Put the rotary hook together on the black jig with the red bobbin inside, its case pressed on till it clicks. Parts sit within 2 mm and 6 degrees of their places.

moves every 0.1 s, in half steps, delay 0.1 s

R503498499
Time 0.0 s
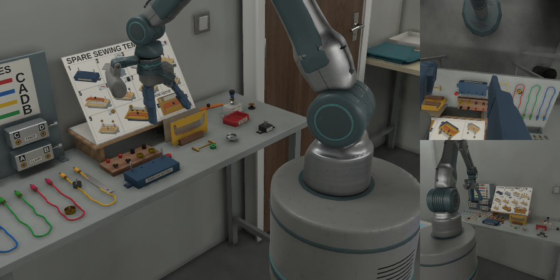C526 R451640561500600500414500448090e520521523

E510504
E534515
E568530
E598544
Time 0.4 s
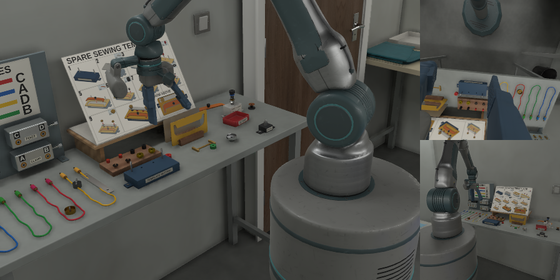C526 R451640561500600500414500448090e519521523

E615551
E614551
E595542
E561527
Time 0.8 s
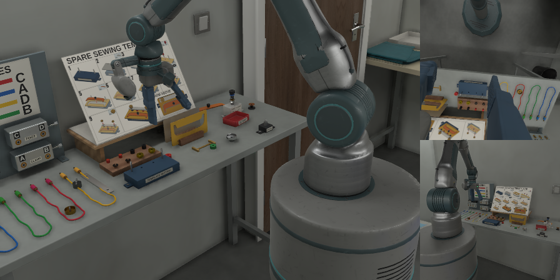C526 R451640561500600500414500448090e519521523

hold
hold
hold
hold
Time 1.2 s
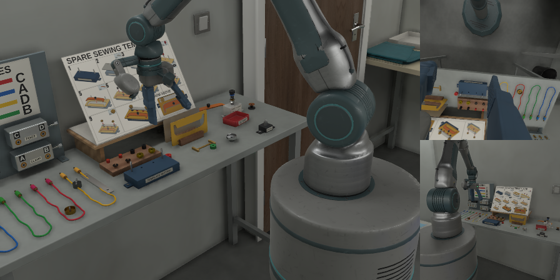C526 R451640561500600500414500448090e519521523

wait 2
R511504513501500503462
R519514530500502504500
R530524551499504506500
R537532567500502507500
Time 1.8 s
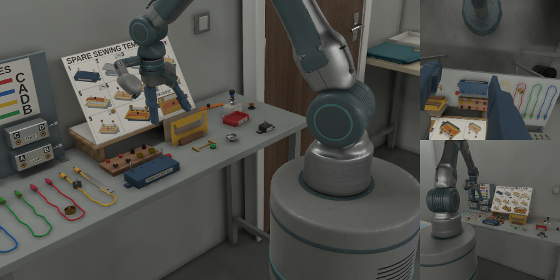C526 R453642565498600499414498449061e520522527

R542538579503500511500
R544542582504498512500
R546542585504496512500
R544540584506496513500
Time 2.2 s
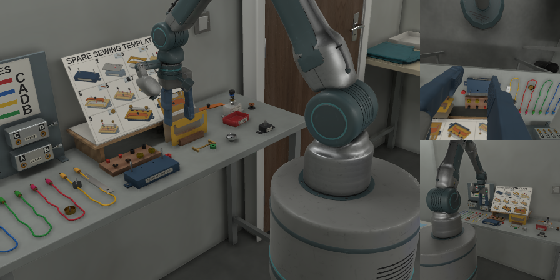C526 R461651582490600501415492449052e522524537

R545540585508494513500
R545540583510492514500
R545542583511490512500
R545542585512488511500
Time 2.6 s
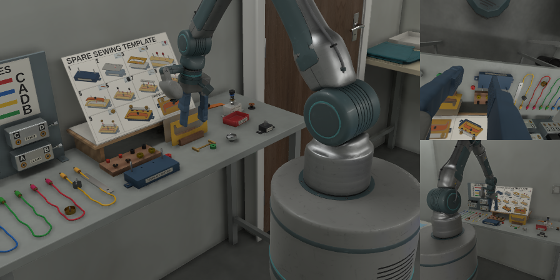C526 R470661601480598505419486444052e525529548

R543542586513488513500
R543540584516488513500
R544540584517488511500
R543540584518486510500
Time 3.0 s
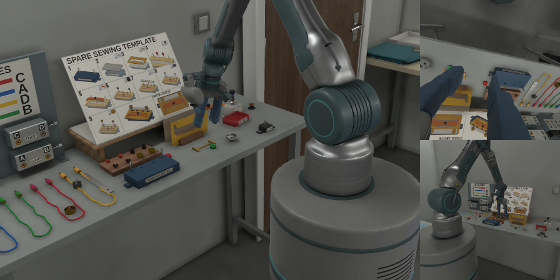C526 R479670620471595511425485435052e529536561

R543542583517486508500
R540542584518488507500
R543542584518488507500
R542540584518488505500
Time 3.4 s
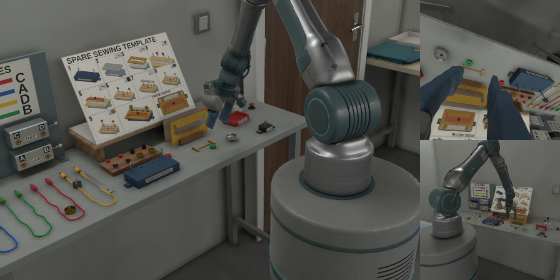C526 R488680638463591519433488427052e534546574

R542540583518490505500
R539544580517490504500
R536546576515492503500
R532544567514494502500
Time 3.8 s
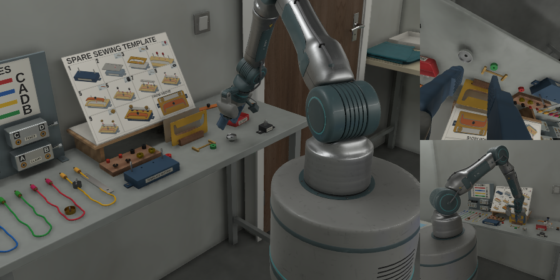C526 R498690657458587527439495421052e540559585

R521538544511496502500
R511528524
R501514509
hold
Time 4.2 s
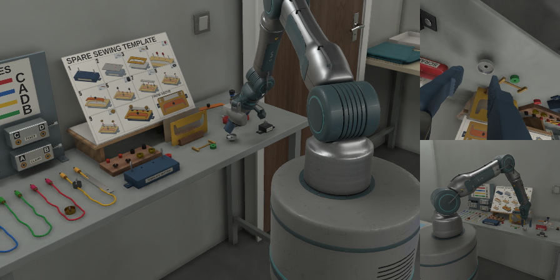C526 R502698666457585531441499419052e543567590

hold
hold
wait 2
R498496494
hold
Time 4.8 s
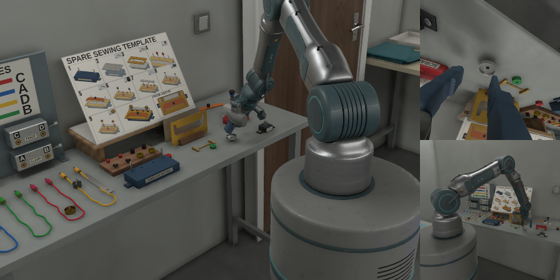C526 R502698666457585531441499419052e542567590

R498496494
R499496496
hold
hold
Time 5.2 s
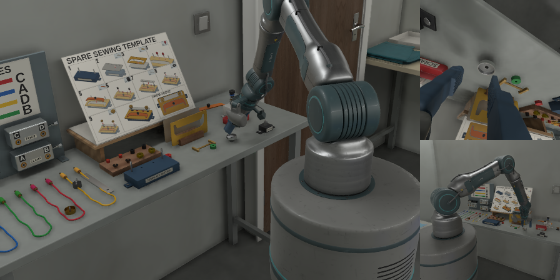C526 R502698666457585531441499419052e542567590

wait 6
R492514493
R486530491
R487536492
R495528496
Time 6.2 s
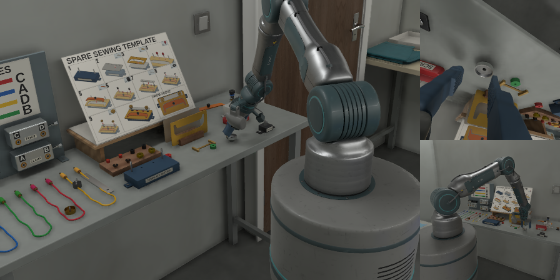C526 R500702665457585531441499419052e541571591

R500514497
R502502496
hold
R499498496
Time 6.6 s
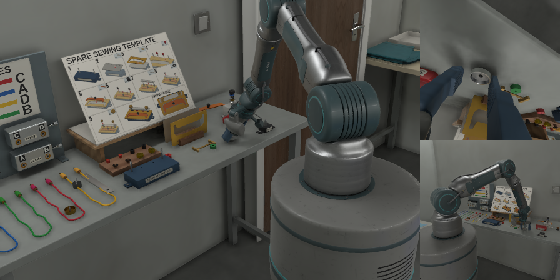C526 R500705665457585531441499419052e541572592

hold
R499498496500500500460
R500496497500500500460
R500496497502500499460
R499498498502500499462
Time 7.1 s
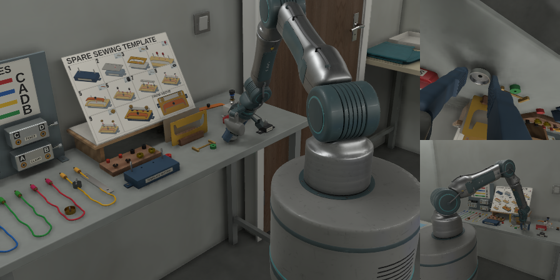C526 R500705665457585531441499419039e540572592

hold
hold
hold
hold
R501484494
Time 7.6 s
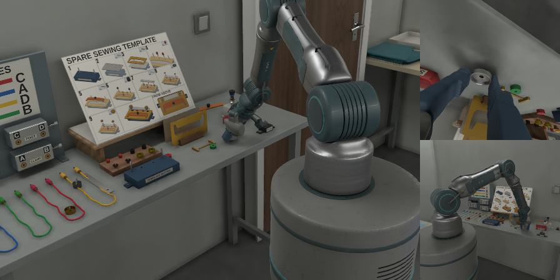C526 R500706665457585531441500419038e540572592

R503472498500502500500
R515458507500504500500
R530450517500508500500
R553448530500514500500
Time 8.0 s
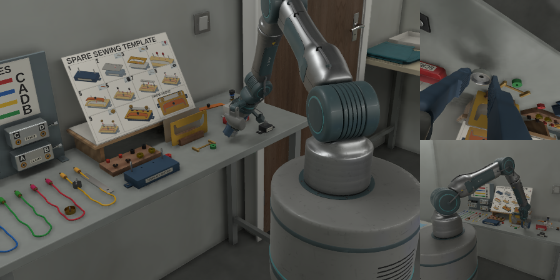C526 R503698667458585532439500421038e543567590

R573452542500520500500
R584462548500522500500
R585468553500522500500
R581476549501522499500
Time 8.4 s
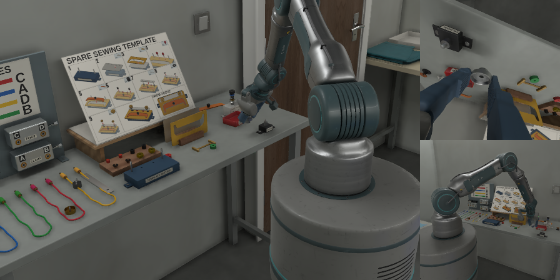C526 R520690678463585538427499431038e552564590

R573484544501520499500
R555498532503514500500
R533508519
R514508505501504498500
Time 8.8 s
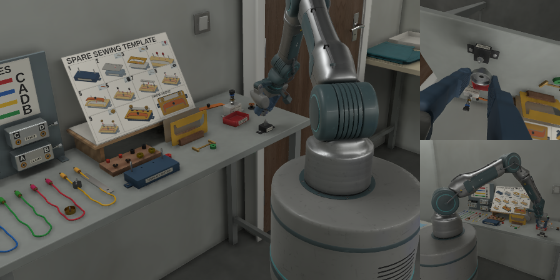C526 R532689686467585542421500439038e557566592

R504502498
hold
hold
hold
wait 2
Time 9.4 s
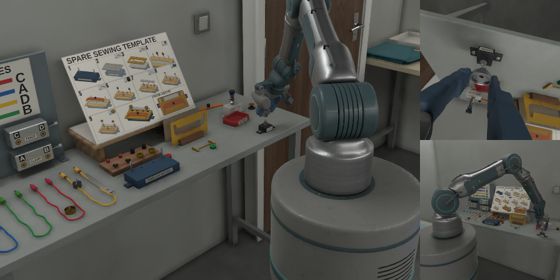C526 R533690686468585542420500440038e557567592

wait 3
R502506501
R502516504
R502522504
R502518501
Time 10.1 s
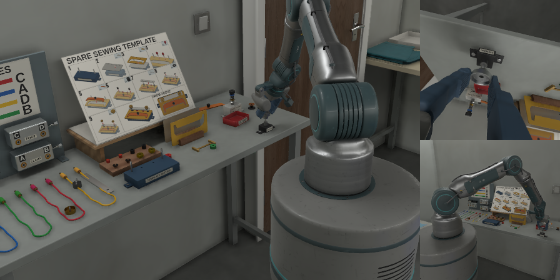C526 R533693687468585542420500440038e557570593

R500516497
R498514496
R498508496
hold
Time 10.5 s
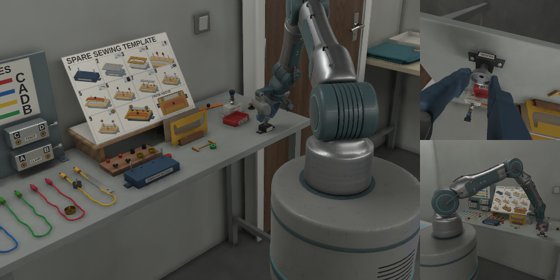C526 R533697687468585542420500440038e557572594

hold
R501498496499498502513
hold
R500498497
hold
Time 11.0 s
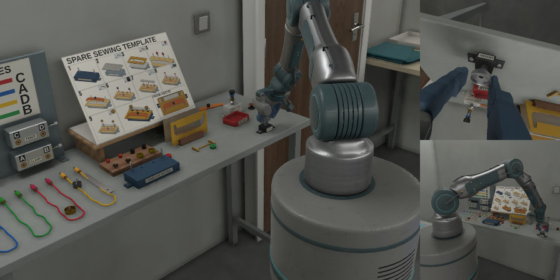C526 R533697687467585541420499439051e558573595

hold
R499496494
hold
R498496496
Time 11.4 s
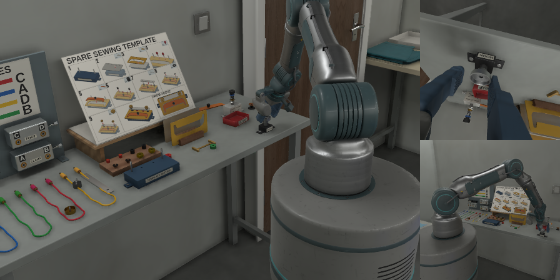C526 R533697687467585542420499439051e558573594

hold
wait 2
R500478497
R498460493502500501488
R487448485500498500500
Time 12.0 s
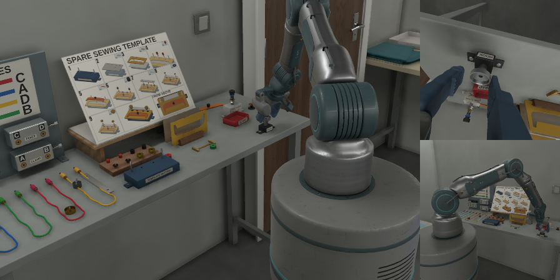C526 R533694687467585542420499439051e558570593

R472450471500494500500
R447460451500490500500
R425474433500484500500
R416484426497480500500
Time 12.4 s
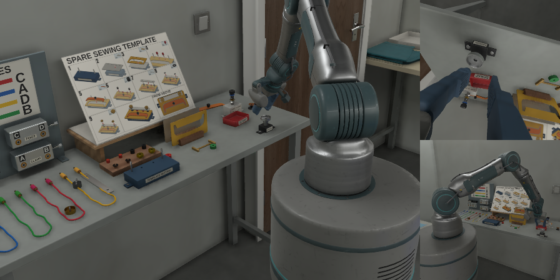C526 R525686680465585540424499435039e553560588

R414490425497480500500
R416496426499480501500
R416498423499478501500
R417498424499478501500
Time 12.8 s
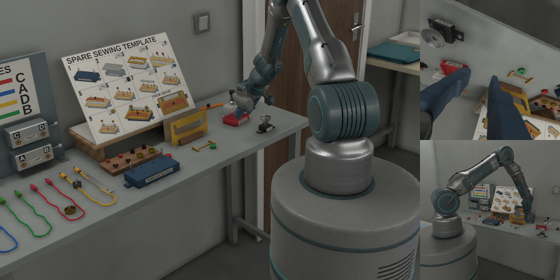C526 R507684664460585534434499425039e544554583

R416498424497478503500
R416498424497476502500
R415498423498476501500
R415498424498476501500
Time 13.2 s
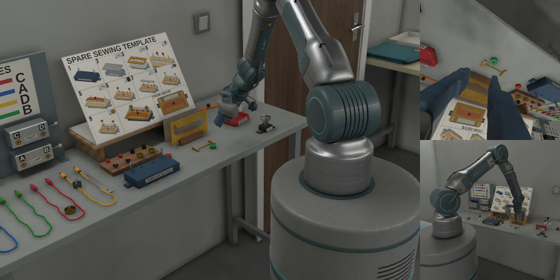C526 R488684648454585525448497415039e535552578

R416498424497476502500
R417498424496476502500
R417498424498474501500
R418498424498474501500
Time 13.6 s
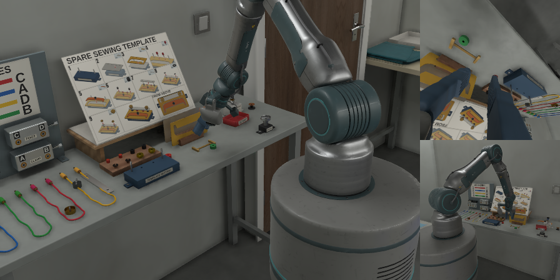C526 R470684632450585515464496407039e525551573

R419498423496476501500
R418498425496476501500
R418496427498474501500
R418496426498474502500
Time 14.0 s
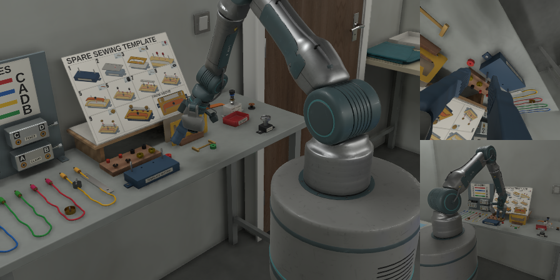C526 R452684616448586504482494402039e515551568

R420498424498474502500
R421498425498476500500
R419498426496476500500
R420498424496476502500
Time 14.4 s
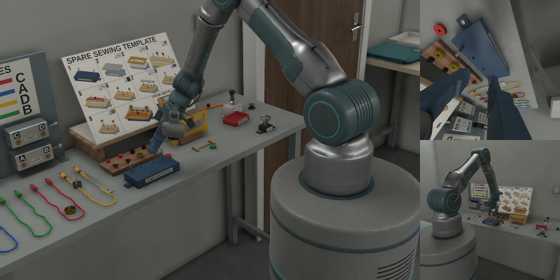C526 R434684600449586494500493400039e505553562

R421498427498476502500
R420496427498478502500
R421496427498478502500
R420496428498478502500
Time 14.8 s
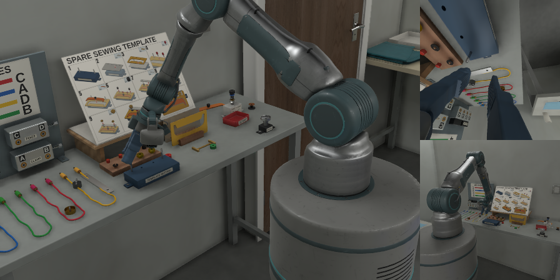C526 R416685584450585483518491402039e495558555

R420498428498478502500
R421498426498480501500
R423500427498480501500
R424508428497482501500
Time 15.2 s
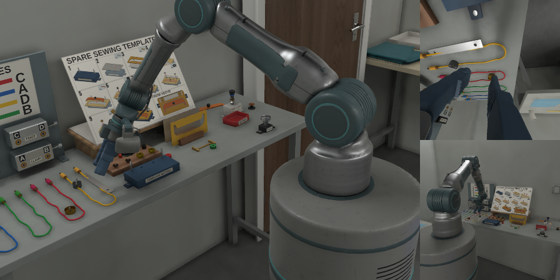C526 R398685568454585474533489406039e485564548

R427522431497482501500
R436538440499484502500
R450552454499488502500
R473550474
